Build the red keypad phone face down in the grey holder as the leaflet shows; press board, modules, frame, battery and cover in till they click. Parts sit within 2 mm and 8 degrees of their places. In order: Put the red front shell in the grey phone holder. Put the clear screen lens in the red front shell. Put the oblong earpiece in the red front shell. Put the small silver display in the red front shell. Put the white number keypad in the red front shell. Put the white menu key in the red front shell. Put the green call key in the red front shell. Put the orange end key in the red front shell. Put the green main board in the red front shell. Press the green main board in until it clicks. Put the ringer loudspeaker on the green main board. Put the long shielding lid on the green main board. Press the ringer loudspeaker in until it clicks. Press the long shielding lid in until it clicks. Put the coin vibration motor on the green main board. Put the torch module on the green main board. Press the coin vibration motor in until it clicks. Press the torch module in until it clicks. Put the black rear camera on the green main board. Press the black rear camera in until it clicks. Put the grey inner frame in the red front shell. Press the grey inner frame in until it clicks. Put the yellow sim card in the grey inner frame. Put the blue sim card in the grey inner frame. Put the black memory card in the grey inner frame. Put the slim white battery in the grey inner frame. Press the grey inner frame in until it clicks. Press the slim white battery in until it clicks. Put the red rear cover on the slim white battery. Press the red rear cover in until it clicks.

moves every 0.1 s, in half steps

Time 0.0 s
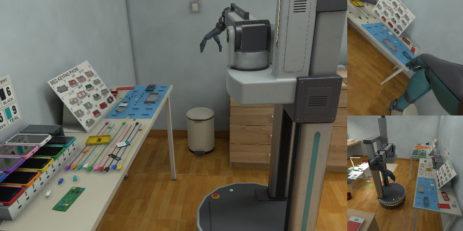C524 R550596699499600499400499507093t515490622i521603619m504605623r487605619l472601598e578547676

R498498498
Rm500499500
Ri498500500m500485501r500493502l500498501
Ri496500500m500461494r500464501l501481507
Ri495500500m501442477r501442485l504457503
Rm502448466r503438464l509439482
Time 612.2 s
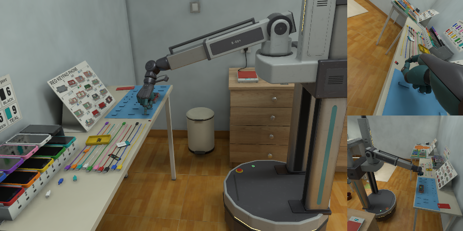C524 R457651609499600497460496408000t532579594i529610616m505529574r492526568l481529564e489595634

R512510498500510500500
R523518492500520500500
R530522488500522500500
R530522486500522502500
R522520490500518502500
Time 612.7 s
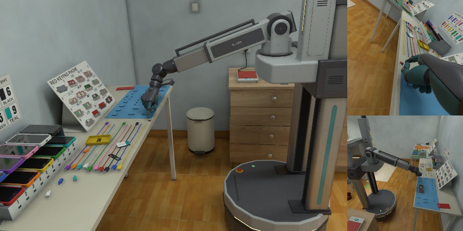C524 R463655606498600497446496416000t532579594i529610616m505529574r492526568l481529564e499598630

R511514496500510500500
R504512499
R500512498
R489506496500492500500
R480502494500482500500
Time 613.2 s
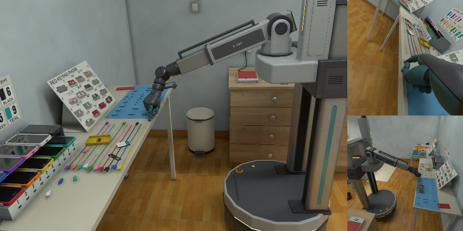C524 R464658605498600497444496417000t532579594i529610616m505529574r492526568l481529564e500601629

R476502492500476500500
R476500492500476500500
R486500501502478500500
R498502511502482498500
R504502511500484498500
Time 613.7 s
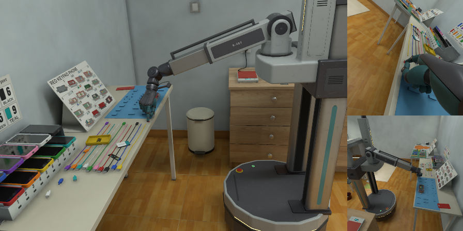C524 R460658604499600497462497407000t532579594i529611615m505529574r492526568l481529564e490601630

R506500509500484500500
R505500505500486500500
R504502501500488500500i499498500
hold
R500500500
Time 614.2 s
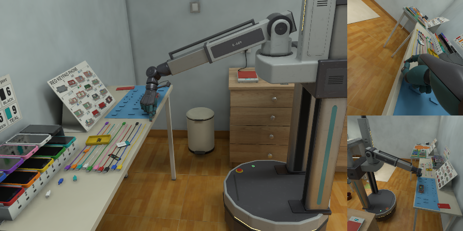C524 R461658605499600497473496404000t532579594i528611615m505529574r492526568l481529564e489601632

hold
Ri501500500
hold
R498498502
hold
Ri500499501
R500498500i500500501
R500496500
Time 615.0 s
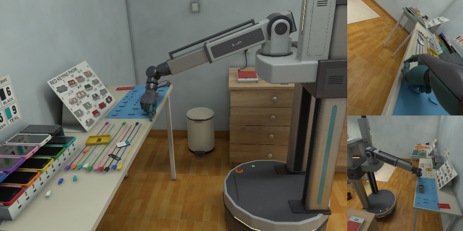C524 R461658605499600497473497404000t532579594i529610616m505529574r492526568l481529564e489601632

R498490500
R494482503
R485476505
R473476509
R471480510
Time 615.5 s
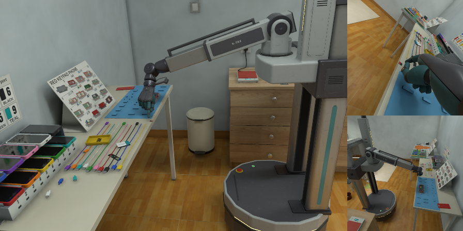C524 R458653606499600497473497404000t532579594i529610616m505529574r492526568l481529564e486597632

R477484506
R487492505
R496498503
hold
hold
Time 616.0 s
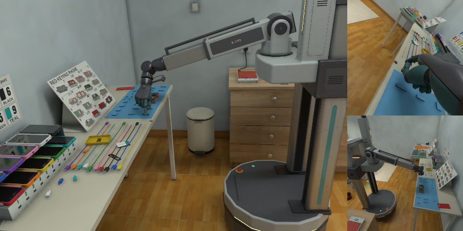C524 R455651607499600497473497404000t532579594i529610616m505529574r492526568l481529564e483595633

R518516497500504498500
R535530491500508498500
R535530491500508500500
R524522496500506500500
R510516498
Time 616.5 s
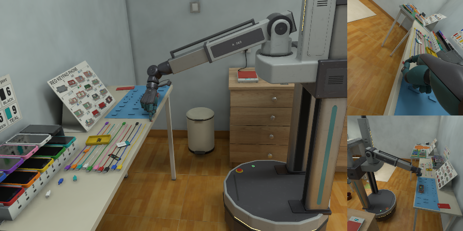C524 R462657605499600497468497405000t532579594i529610616m505529574r492526568l481529564e490600631

R502512500
R498506500500494500500
R496502501500490500500i500501499
Ri500501499
R498500502500498500500
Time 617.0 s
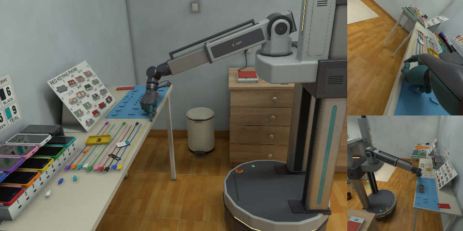C524 R461658605499600497472497404000t532579594i529612615m505529574r492526568l481529564e489601631

Ri500499500
hold
R500500500i500499501
R500498500
Ri500499501
hold
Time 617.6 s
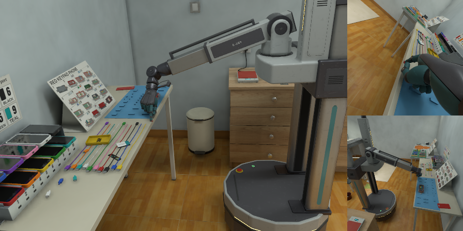C524 R461658605499600497472497404000t532579594i529610616m505529574r492526568l481529564e489601631

hold
R498496500
R498488502
R494482503
R483478505
R473476509
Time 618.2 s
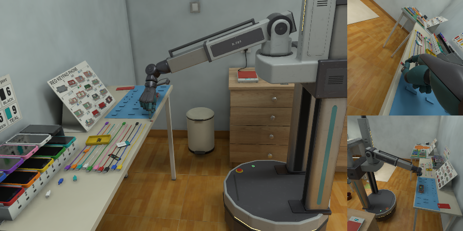C524 R460654605499600497472497404000t532579594i529610616m505529574r492526568l481529564e488598632

R473480509
R477484506
R487492505
hold
hold
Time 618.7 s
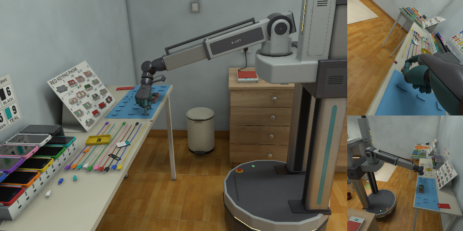C524 R455651607499600497472497404000t532579594i529610616m505529574r492526568l481529564e483595633

hold
Rt500498503m500500501
Rt499483516i498498501m500504514r500500501
Rt494457527i497496502m500521535r500501502l501501501
Rt489430526i496495503m500548545r499503506l501501502
Rt487434515i497495502m501567535
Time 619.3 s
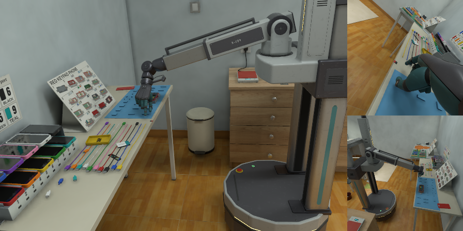C524 R455651607499600497472497404039t526529623i525606618m505558615r492528572l481529566e483595633

Rt487448502i498497501m501551516r500502504l501503505
Rm501533502r500501503
Rm500514498r500501502
Rm500508499r500501502l501501502
R500490500t500503500i500497501m500495500r500502502
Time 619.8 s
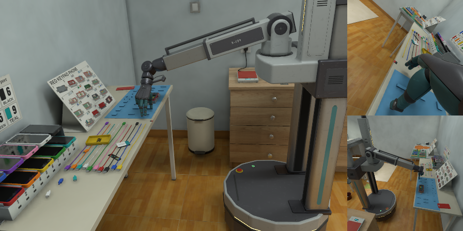C524 R455651607499600497472497404093t515490622i524603619m506604623r492530577l481532570e483595633

R500474500t500507500i500494502m500489500
R498472502t500510500i500491503m500488500
R498484502t500511500i500492503m500489500
Rt500511500i500494502m500490500
Rt500511500i500494501m500489500
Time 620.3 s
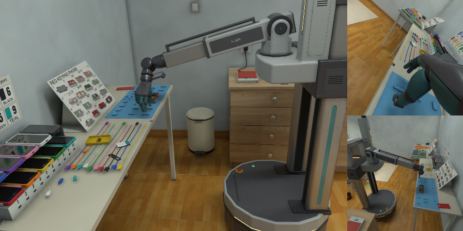C524 R455646607499600497472497404070t515505622i524593622m506587623r492531578l482532570e483591633

Rt500510500i500492501m500489500
Rt500508500i500490501m500489500
Rt500506500i500489500m500489500 B499503500
Rt500505500i500489500 B497510500
Rt500505500i500490500m500495500 B495518500
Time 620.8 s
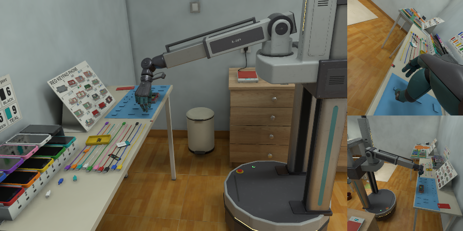C524 R456646604499600497472497404043t515516622i524577623m506571623r492531578l482532570e484591631

Rt500506500i500490500m500496500 B492525500
Rt500507500i500495500 B490532500
Rt500508500i500495500 B488538500
Rt500500499i499496500m500498500 B487543500
Rt500503498i499495499m500497499r500499496l501500497 B485548500
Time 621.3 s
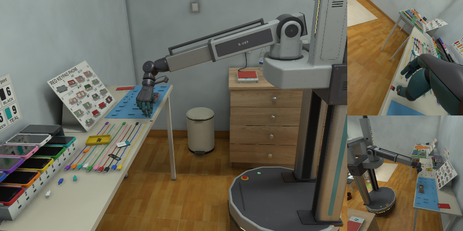C524 R460646584499600497472497404029t515523622i524568623m506567623r492531578l482532570e488591612

Rt500502500i500499500m501500500r499500500l500500501 B484552500
Rt500503500i500499500m500499500l500500501 B483554500
Rt500505500i500499500m500499500r500499498l501500499 B483554500
Rt499501500i500501500m500501500r500500501l501501501 B483555500
B484553500
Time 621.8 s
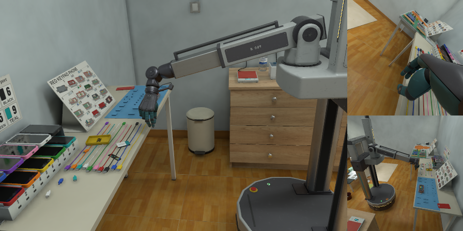C524 R467646553499600497472497404024t515528621i523567623m506567623r491531577l482532570e494591582

B484551500
B485548500
Rr500500499 B487543500
B488537500
B490532499
